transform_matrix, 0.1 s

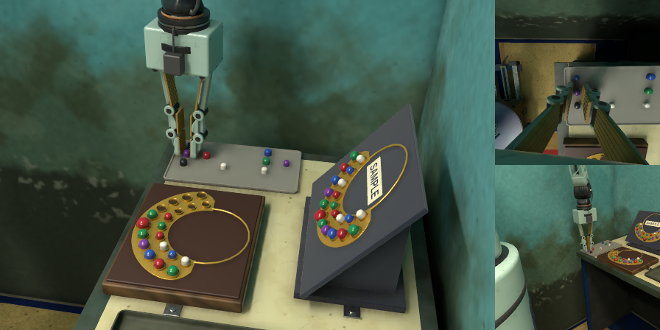R 686 491 32, 0 0 -100, 99 -13 0, 19. Camera 933 -467 639, -11 83 -55, 99 15 3
matrix: 0.131 0.991 0.002 0.686 0.991 -0.131 -0.002 0.491 -0.001 0.002 -1.000 0.032; gripper: 0.019

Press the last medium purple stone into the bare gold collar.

matrix: 0.128 0.992 0.002 0.686 0.992 -0.128 -0.001 0.492 -0.001 0.002 -1.000 0.032; gripper: 0.001
